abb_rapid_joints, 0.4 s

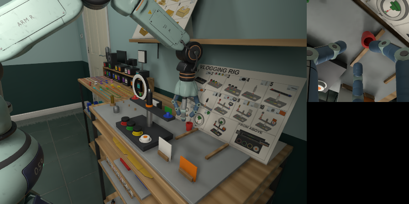R joints -3 44 74 0 53 68, 601 33 905, 2 1 -100, 41 -91 0, 43, tips 0 -30 146, 25 15 147, -25 15 147. Torso joints 279. Base. Camera 281 -512 1195, 30 89 -35, 95 -32 1
MoveAbsJ [-2.8,44.0,73.9,0.4,53.0,68.3], vmax, fine, tool0;
g_MoveTo 42.5;
Set_thumb [0.0,-29.6,146.3];
Set_index [25.2,14.7,146.8];
Set_middle [-25.1,14.6,146.8];
Set_torso [278.8];
Set_base [0.0,0.0,0.0];

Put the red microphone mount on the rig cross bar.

MoveAbsJ [-2.3,46.8,70.0,0.4,53.9,67.8], vmax, fine, tool0;
g_MoveTo 43.5;
Set_thumb [0.0,-29.7,146.7];
Set_index [25.8,15.1,146.9];
Set_middle [-25.7,15.1,146.9];
Set_base [0.0,-0.1,0.0];
